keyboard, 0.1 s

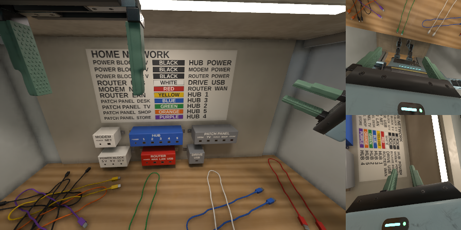R 296 52 301, -62 -31 72, -6 -90 -43, 34. L -103 17 156, 0 100 0, 100 0 3, 110. Base. Head -2 20. Camera 512, 0 34 94, 100 0 0

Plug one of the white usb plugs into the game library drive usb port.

R> d16 f7 w11 k4 e3 j5
